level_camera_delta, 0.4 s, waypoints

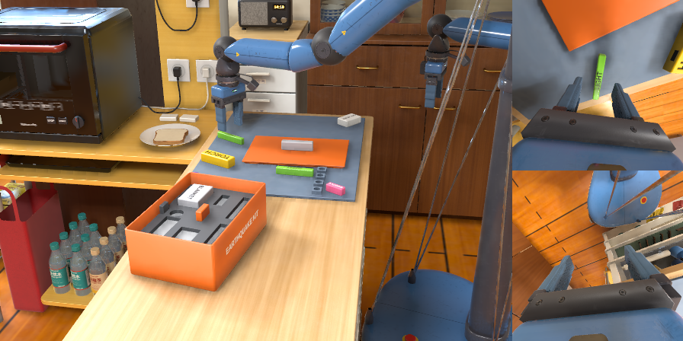R 534 626 1866, 0 100 0, -44 0 -90, 94. L -96 645 1741, 0 100 0, -70 0 -72, 55. Base. Camera 707, -1 42 91, 100 3 0

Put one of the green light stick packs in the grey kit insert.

R500500500 L500529498499494499473 B500500500
